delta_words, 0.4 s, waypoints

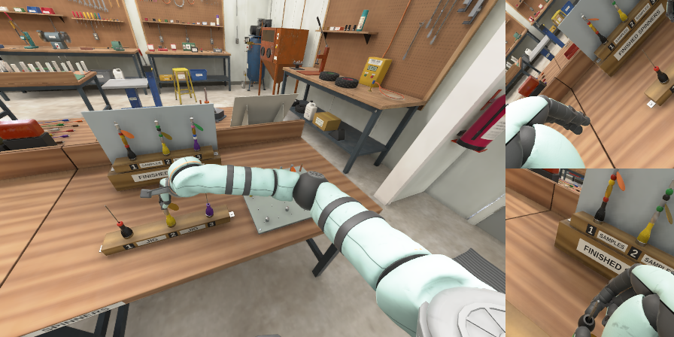R -252 415 325, -39 90 -21, -46 0 89, 4, tips 15 26 90, 15 49 92, 5 37 57. L -457 232 -2, 0 100 0, 34 0 -94, 81, tips 13 10 103, 18 -89 104, 3 -90 105. Base. Head -20 32. Camera 550, 3 63 77, 100 -5 0

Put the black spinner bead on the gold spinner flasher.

R right 3 up 7 away 2 open 5t500496500i500504500m500500500 L right 0 B500500500
